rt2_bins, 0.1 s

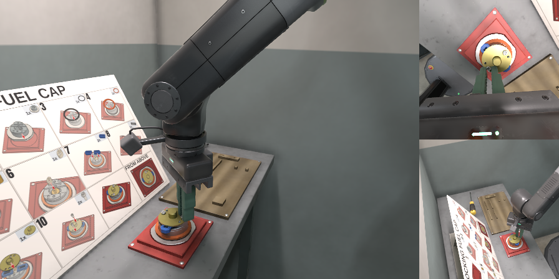R 550 139 51, 0 0 -100, 89 -47 0, 8. Base. Camera 295 455 344, 51 -78 -35, -83 -56 2

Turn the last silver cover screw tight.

0 127 129 128 128 128 89 239 128 128 128
